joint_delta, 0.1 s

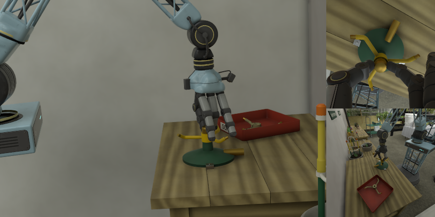R joints 4 30 -1 109 2 41 75, 678 -53 106, 0 1 -100, 14 -99 -1, 24, tips 0 -25 176, 30 107 171, 0 22 178, -30 95 176. Torso joints 474. Camera 308 -1335 466, 18 96 -22, 98 -20 -8

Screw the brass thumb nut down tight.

R447502434501547502700485t500515495i500501499m500477491r500500500
